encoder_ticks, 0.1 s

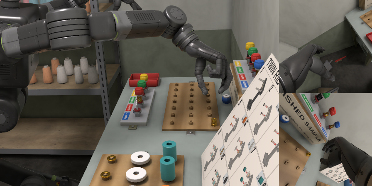R joints 122 47 -116 82 -122 73 -133, 645 -417 117, -6 -45 -89, 97 -25 6, 26, tips 15 25 125, 24 66 125, 6 66 125, -10 40 66, -21 39 60. L joints 96 61 -55 123 73 -99 55, 468 252 196, 0 0 -100, -100 0 0, 96, tips 15 12 123, 21 -106 124, 4 -106 125, -13 -107 122, -28 -104 102. Torso joints 177. Base. Camera 363 -1309 508, 8 92 -39, 99 -12 -7
3433,2585,723,2979,664,2879,540,26,15,25,125,24,66,125,6,66,125,-10,40,66,-21,39,60,3138,2738,1427,3443,2881,927,2670,96,15,12,123,21,-106,124,4,-106,125,-13,-107,122,-28,-104,102,177,0,0,2048

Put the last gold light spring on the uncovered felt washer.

3414,2622,746,2981,694,2825,545,24,15,27,125,24,67,125,6,67,125,-11,40,66,-21,39,59,3138,2738,1426,3443,2881,927,2670,96,15,12,123,21,-106,124,4,-106,125,-13,-107,122,-28,-104,102,177,0,0,2048
